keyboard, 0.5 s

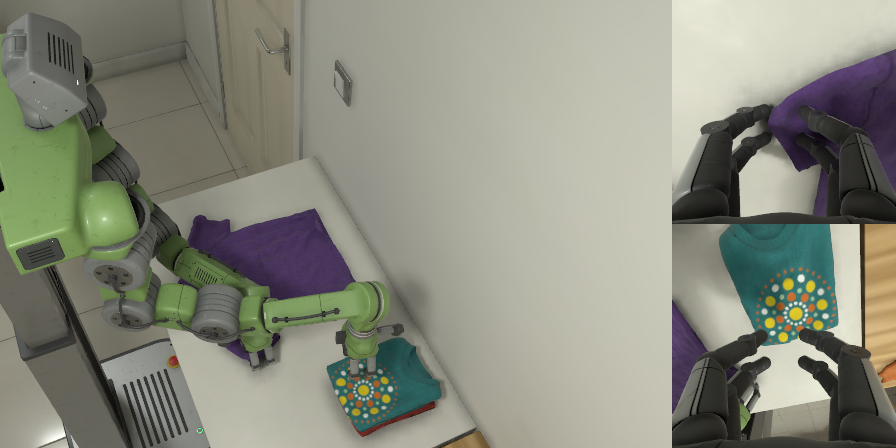R 115 1476 750, 0 100 1, 18 1 -98, 34, tips 18 -25 147, 18 25 146, -18 25 147, -18 -24 146. L -121 1642 847, 0 100 1, -43 0 90, 29, tips 19 23 147, 18 -22 147, -18 -23 147, -18 23 146. Base. Camera 1658, 4 79 61, 100 -5 0

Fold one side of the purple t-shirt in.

L> a3 w6 x20 thumb 0 -8 0 index 0 9 0 middle 0 7 0 ring 0 -7 0
